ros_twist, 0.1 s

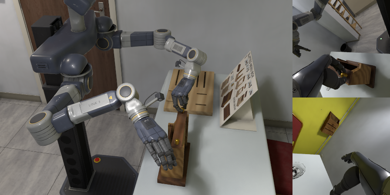R 473 -540 376, 27 -32 -91, 58 -70 42, 96, tips 15 -12 123, 21 106 124, 4 106 125, -13 107 122, -28 104 102. L 511 -120 261, 18 -18 -97, 68 73 -1, 10, tips 14 -31 124, 24 -55 126, 6 -57 125, -11 -43 56, -22 -42 51. Base. Camera 547 -1198 1084, -15 80 -58, 99 16 -3

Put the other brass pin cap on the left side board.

right_twist: {linear: {x: 0.000, y: 0.000, z: 0.000}, angular: {x: 0.00, y: 0.00, z: 0.00}}
right_gripper: {position: 0.096}
right_thumb: {thumb_x: 0.000, thumb_y: 0.000, thumb_z: 0.000}
right_index: {index_x: 0.000, index_y: 0.000, index_z: 0.000}
right_middle: {middle_x: 0.000, middle_y: 0.000, middle_z: 0.000}
right_ring: {ring_x: 0.000, ring_y: 0.000, ring_z: 0.000}
right_little: {little_x: 0.000, little_y: 0.000, little_z: 0.000}
left_twist: {linear: {x: 0.002, y: -0.001, z: -0.008}, angular: {x: 0.00, y: 0.09, z: 0.00}}
left_gripper: {position: 0.000}
left_thumb: {thumb_x: 0.000, thumb_y: 0.000, thumb_z: 0.000}
left_index: {index_x: 0.000, index_y: 0.000, index_z: 0.000}
left_middle: {middle_x: 0.000, middle_y: 0.000, middle_z: 0.000}
left_ring: {ring_x: 0.000, ring_y: 0.000, ring_z: 0.000}
left_little: {little_x: 0.000, little_y: 0.000, little_z: 0.000}
cmd_vel: {linear: {x: 0.000, y: 0.000}, angular: {z: 0.00}}
